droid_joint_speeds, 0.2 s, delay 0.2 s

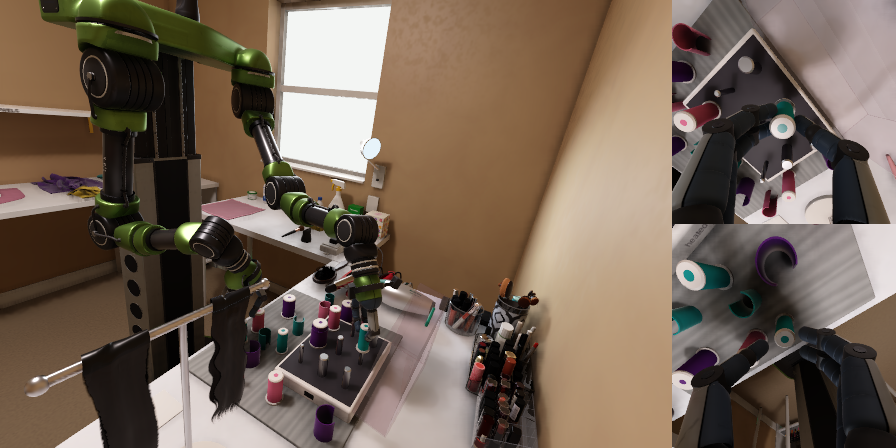R joints 1 -19 126 -148 83 -52, 375 -166 92, 0 0 -100, -58 -82 0, 33, tips 0 -26 145, 12 24 146, -12 25 146. L joints -30 42 54 7 -59 155, 690 -118 144, 9 13 -99, 64 -77 -4, 17, tips 0 18 145, 12 -16 146, -12 -16 146. Torso joints 616. Base. Camera 811 -703 593, -34 88 -32, 91 40 12

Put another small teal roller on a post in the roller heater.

[0.00, -0.01, -0.08, 0.01, -0.08, -0.05, 0.81, 0.000, 0.007, 0.000, 0.000, -0.007, 0.000, 0.000, -0.009, 0.000, 0.00, 0.03, -0.29, 0.03, 0.26, -0.04, 0.99, 0.000, 0.000, 0.000, 0.000, 0.000, 0.000, 0.000, 0.000, 0.000, 0.000, 0.000, 0.000, 0.00]
